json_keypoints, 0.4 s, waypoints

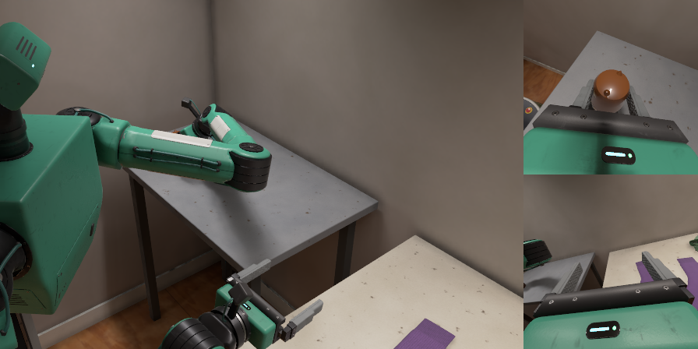R 571 -147 1082, 66 75 -7, 74 -66 -11, 110. L 209 673 916, -68 43 -60, 54 84 -1, 57. Base. Camera 558 -804 1709, -5 85 -52, 100 6 1
{"right": {"points": [491.7, -236.9, 1090.7, 522.4, -104.0, 1089.4, 618.8, -190.0, 1074.7]}, "left": {"points": [290.7, 621.4, 987.6, 230.1, 705.2, 915.5, 188.6, 640.5, 916.2]}, "base": [0.0, 0.0, 0.000]}

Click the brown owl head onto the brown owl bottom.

{"right": {"points": [491.2, -238.7, 1090.6, 522.0, -105.7, 1089.3, 618.4, -191.7, 1074.8]}, "left": {"points": [289.9, 619.8, 970.2, 226.8, 699.4, 898.1, 190.6, 643.0, 898.6]}}
